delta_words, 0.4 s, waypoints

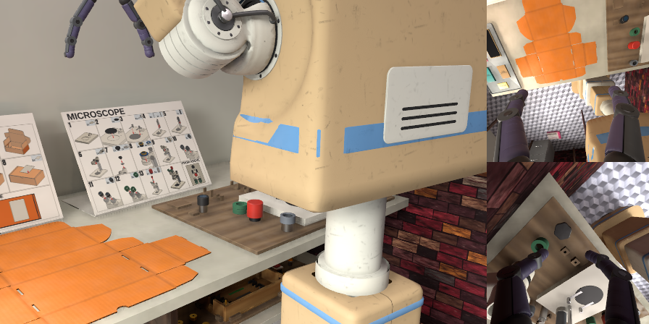R 366 343 1342, 0 100 -1, 0 -1 -100, 59, tips 0 -40 146, 0 36 146. L -241 13 895, 0 100 0, 83 0 56, 126, tips 0 75 146, 0 -74 147. Base. Camera 452, 0 24 97, 100 -1 0

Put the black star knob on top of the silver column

R right 15 down 30 away 14 ccw 11 close 10t500505500i500496499 L right 0 tipaway 0 B500500500
